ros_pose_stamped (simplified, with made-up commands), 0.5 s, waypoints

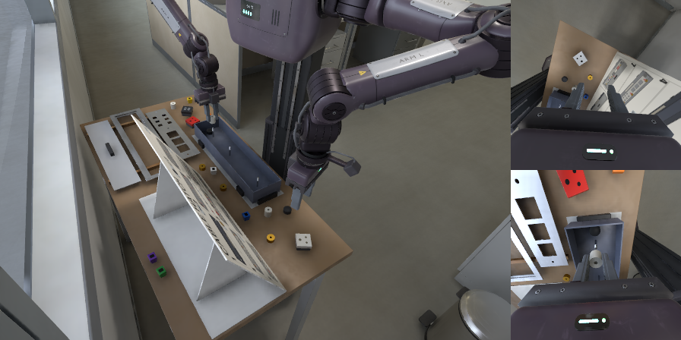R 63 -252 109, 3 11 -99, -94 33 0, 23. L 341 296 269, 0 0 -100, 100 0 0, 44. Base. Camera 832 485 830, -61 -40 -69, -60 80 6
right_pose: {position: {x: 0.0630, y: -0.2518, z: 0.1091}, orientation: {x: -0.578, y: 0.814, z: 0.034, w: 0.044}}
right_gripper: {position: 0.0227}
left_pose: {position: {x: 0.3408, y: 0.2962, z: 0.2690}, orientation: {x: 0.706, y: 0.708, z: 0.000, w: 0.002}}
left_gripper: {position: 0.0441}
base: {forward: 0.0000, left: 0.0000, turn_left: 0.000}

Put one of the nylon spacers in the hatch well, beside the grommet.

right_pose: {position: {x: 0.0632, y: -0.2519, z: 0.0943}, orientation: {x: -0.578, y: 0.814, z: 0.034, w: 0.045}}
right_gripper: {position: 0.0000}
left_pose: {position: {x: 0.3410, y: 0.2961, z: 0.2691}, orientation: {x: 0.706, y: 0.708, z: 0.000, w: 0.001}}
